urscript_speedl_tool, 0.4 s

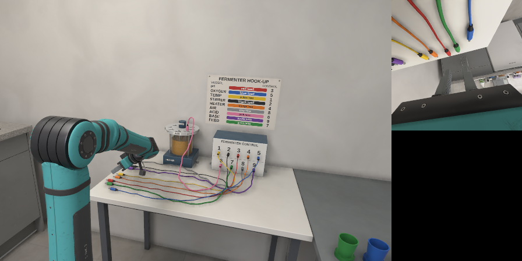R -369 564 1114, -75 62 21, -28 -1 -96, 27. Camera 652, 1 30 95, 100 -4 0

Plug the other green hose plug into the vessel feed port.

speedl(in_tool([0.021, 0.006, 0.039, -0.02, 0.00, -0.03]), a=5)
rq_move(193)
